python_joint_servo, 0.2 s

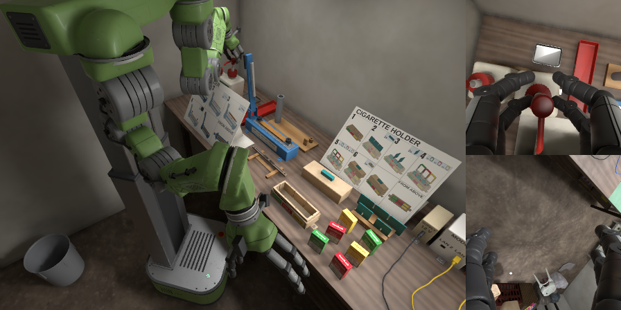R joints 30 -35 89 79 127 139 106, 438 -405 360, 37 -21 -90, 91 -12 40, 126, tips 18 -74 147, 18 74 147, -18 74 147, -18 -74 147. L joints 95 -9 74 55 151 124 -165, 93 711 303, 21 36 -91, 85 -52 -1, 21, tips 19 19 147, 18 -18 147, -18 -20 147, -18 18 146. Torso joints 824. Base. Camera 434 -630 898, -19 70 -69, 97 25 -1
right.servo_j([0.528, -0.611, 1.557, 1.385, 2.215, 2.424, 1.857])
right.gripper.move(0.126)
right.move_thumb(0.018, -0.074, 0.147)
right.move_index(0.018, 0.074, 0.147)
right.move_middle(-0.018, 0.074, 0.147)
right.move_ring(-0.018, -0.074, 0.147)
left.servo_j([1.665, -0.150, 1.299, 0.957, 2.632, 2.169, -2.883])
left.gripper.move(0.021)
left.move_thumb(0.019, 0.019, 0.147)
left.move_index(0.018, -0.018, 0.147)
left.move_middle(-0.018, -0.020, 0.147)
left.move_ring(-0.018, 0.018, 0.146)
torso.move(0.824)
base.move(0.000, 0.000, 0.000)

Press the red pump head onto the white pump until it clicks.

right.servo_j([0.529, -0.611, 1.557, 1.385, 2.217, 2.424, 1.857])
left.servo_j([1.658, -0.181, 1.326, 0.972, 2.624, 2.195, -2.912])
left.move_thumb(0.018, 0.019, 0.147)
left.move_middle(-0.018, -0.012, 0.145)
left.move_ring(-0.018, 0.011, 0.144)
